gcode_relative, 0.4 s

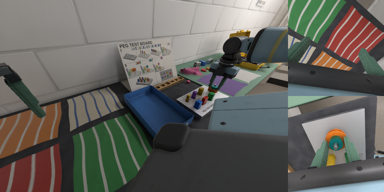R 152 -696 76, 1 0 -100, -94 35 -1, 35. L 432 -2 239, 0 0 -100, 0 100 0, 110. Base. Head -54 37. Camera 198 -71 371, 46 -65 -60, -81 -58 0

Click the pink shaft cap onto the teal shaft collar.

T1 G91 G1 X0.1 Y0.0 Z4.7 A0.0 B0.0 C0.0 S40.3
